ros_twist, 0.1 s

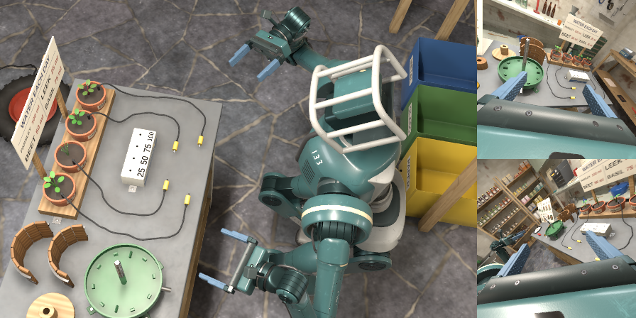R 343 -163 318, 57 80 -18, 71 -59 -39, 110. L 343 360 259, 90 -33 -30, -29 -94 17, 110. Base. Camera 308 843 1659, 1 -47 -88, -99 -14 7

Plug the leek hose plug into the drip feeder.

right_twist: {linear: {x: 0.000, y: 0.000, z: 0.000}, angular: {x: 0.00, y: 0.00, z: 0.00}}
right_gripper: {position: 0.110}
left_twist: {linear: {x: 0.000, y: 0.000, z: 0.000}, angular: {x: 0.00, y: 0.00, z: 0.00}}
left_gripper: {position: 0.110}
cmd_vel: {linear: {x: 0.045, y: 0.085}, angular: {z: -0.06}}
